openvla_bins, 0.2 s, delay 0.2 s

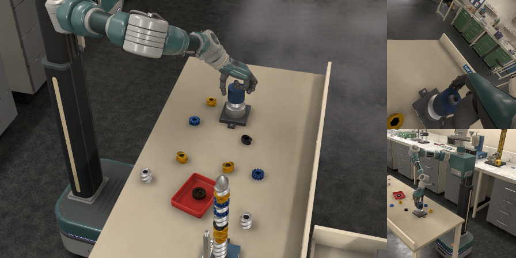R 140 -126 1739, 3 76 65, 99 -13 11, 64, tips 15 7 124, 23 86 126, 7 86 125, -10 40 66, -21 39 60. Base. Camera 1919, -1 -76 -65

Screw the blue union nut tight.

128 128 128 128 132 131 145 128 130 128 128 125 128 128 126 128 128 128 128 128 128 128 128 128 128
